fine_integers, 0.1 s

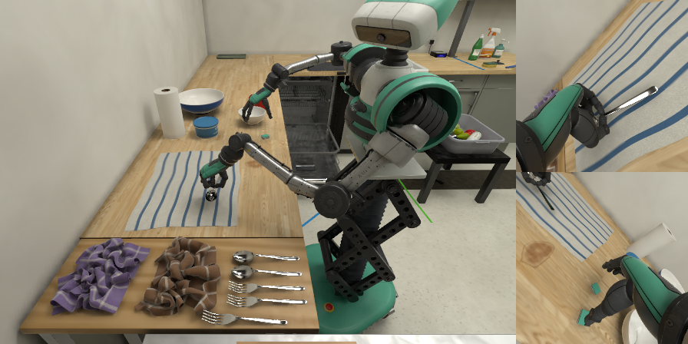R 422 -322 1041, -1 0 -100, 96 27 -1, 96, tips 15 -12 123, 21 106 124, 4 106 125, -13 107 122, -28 104 102. L 575 88 949, 0 6 -100, -100 4 0, 0, tips 18 -36 107, 19 -51 108, 7 -45 65, -10 -42 58, -22 -41 52. Base. Camera 398 856 1557, 2 -82 -57, -100 -2 -1
42193,-32164,104069,-18950,-25000,52,9600,1494,-1204,12306,2110,10564,12424,395,10632,12533,-1254,10668,12163,-2815,10435,10223,57454,8838,94905,-21394,22367,681,0,1773,-3588,10676,1938,-5088,10806,653,-4451,6453,-974,-4174,5761,-2152,-4100,5248,0,0,0

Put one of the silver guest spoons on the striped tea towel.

42188,-32149,104079,-18948,-24998,47,9600,1492,-1200,12307,2112,10562,12425,393,10631,12533,-1256,10666,12164,-2816,10434,10224,58285,7819,94371,-22458,21329,718,0,1834,-3965,10427,2003,-4714,10601,652,-4459,6455,-987,-4117,5809,-2080,-4013,5322,-3,0,0
